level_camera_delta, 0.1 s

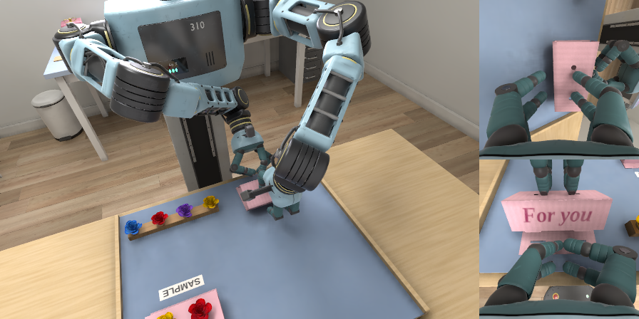R 2 546 517, 25 64 -73, -95 0 -33, 0, tips 1 -1 132, 19 13 106, -19 13 105, -19 -13 105. L 35 510 425, -16 88 45, -29 -48 83, 38, tips 19 27 131, 19 -27 131, -19 -27 131, -19 27 131. Base. Camera 1411, -6 67 74, 100 9 0

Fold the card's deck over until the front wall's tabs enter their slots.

R501504499501500500501t497496501i500500500m500500500r500500500 L498509507500500500502t500501500i500500500m500500500r500500500 B500500500
